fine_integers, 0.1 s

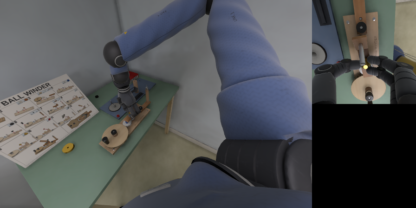R 575 -88 79, -1 1 -100, -92 -38 1, 12, tips 0 -18 158, 15 17 159, -15 17 159. Base. Camera 129 -41 578, 63 -32 -70, -45 -89 0
57528,-8774,7873,26084,-17474,-211,1215,0,-1778,15766,1517,1681,15918,-1517,1692,15925,0,0,0

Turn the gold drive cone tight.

57493,-8917,7953,21901,-22535,-236,0,0,-1078,15466,1517,1081,15718,-1517,980,15606,-4,-3,0
